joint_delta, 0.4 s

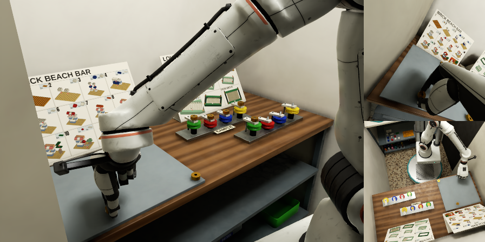R joints -59 7 124 -65 47 86, 410 384 863, 0 1 -100, 100 -1 0, 9, tips 21 45 177, 22 87 178, 9 64 89, -14 60 80, -31 60 72. Torso joints 427. Base. Camera -155 471 1330, 81 -41 -41, -45 -89 -1

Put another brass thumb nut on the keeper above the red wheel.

R533416496544583390491t501511497i501489497m500500500r500500500l501499500 B500500500
